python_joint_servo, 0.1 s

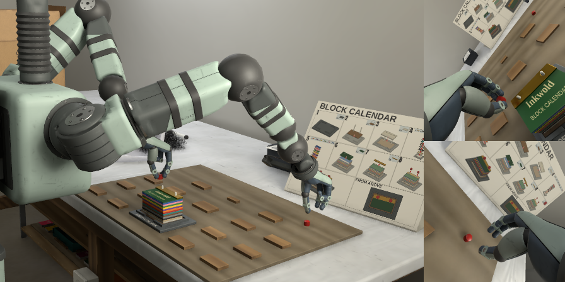R joints 119 25 24 82 20 2 -28, 652 -263 67, 6 0 -100, 100 -1 6, 28, tips 13 19 105, 20 59 105, 5 60 106, -8 34 55. L joints 138 0 55 137 59 20 38, 399 50 112, 7 0 -100, -100 1 -7, 9, tips 13 -27 104, 20 -47 105, 5 -50 105, -8 -35 49. Torso joints 658. Base. Camera -388 -1130 566, 61 75 -25, 78 -62 4
right.servo_j([2.086, 0.438, 0.422, 1.424, 0.342, 0.038, -0.493])
right.gripper.move(0.028)
right.move_thumb(0.013, 0.019, 0.105)
right.move_index(0.020, 0.059, 0.105)
right.move_middle(0.005, 0.060, 0.106)
right.move_ring(-0.008, 0.034, 0.055)
left.servo_j([2.412, 0.006, 0.955, 2.397, 1.028, 0.347, 0.670])
left.gripper.move(0.009)
left.move_thumb(0.013, -0.027, 0.104)
left.move_index(0.020, -0.047, 0.105)
left.move_middle(0.005, -0.050, 0.105)
left.move_ring(-0.008, -0.035, 0.049)
torso.move(0.658)
base.move(0.000, 0.000, 0.000)

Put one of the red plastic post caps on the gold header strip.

right.servo_j([2.088, 0.436, 0.423, 1.423, 0.345, 0.036, -0.492])
left.servo_j([2.417, -0.026, 0.992, 2.410, 1.059, 0.323, 0.734])
left.gripper.move(0.000)
left.move_thumb(0.013, -0.031, 0.103)
left.move_index(0.020, -0.046, 0.105)
left.move_middle(0.006, -0.046, 0.104)
left.move_ring(-0.008, -0.035, 0.050)
torso.move(0.656)
